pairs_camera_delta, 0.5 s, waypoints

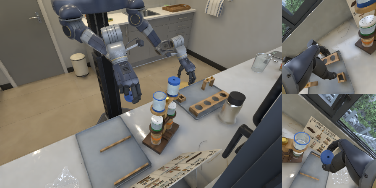R -37 5 624, 0 76 64, 48 57 -67, 51, tips 15 12 124, 24 78 125, 7 78 125, -10 42 56, -22 42 51. L 278 -90 986, 1 77 64, -64 -48 59, 72, tips 15 -3 124, 24 -90 125, 7 -90 125, -10 -40 66, -22 -40 59. Base. Camera 800, -1 -77 -64

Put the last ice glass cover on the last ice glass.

R: position x=+113 y=-20 z=+27 rotation rx=+0.0 ry=-6.8 rz=-5.9 grip=-15 thumb thumb_x=+1 thumb_y=+18 thumb_z=-3 index index_x=-1 index_y=-8 index_z=-1 middle middle_x=+0 middle_y=-10 middle_z=-2 ring ring_x=+0 ring_y=+0 ring_z=+0 little little_x=+1 little_y=-1 little_z=+0 | L: position x=+0 y=+0 z=+0 grip=-1 thumb thumb_x=+0 thumb_y=+0 thumb_z=+0 index index_x=+0 index_y=+0 index_z=+0 middle middle_x=+0 middle_y=+0 middle_z=+0 ring ring_x=+0 ring_y=+0 ring_z=+0 little little_x=+0 little_y=+0 little_z=+0
